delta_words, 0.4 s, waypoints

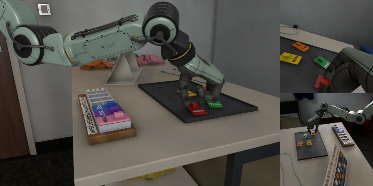R 154 195 556, -5 94 32, 99 0 14, 13, tips 19 33 149, 21 79 150, 8 52 89, -14 49 80. Base. Camera 230, -1 29 96, 100 3 0

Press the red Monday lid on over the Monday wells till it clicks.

R down 2 tipaway 0 close 3t500504500i500498500m500500500r500500499 B500500500
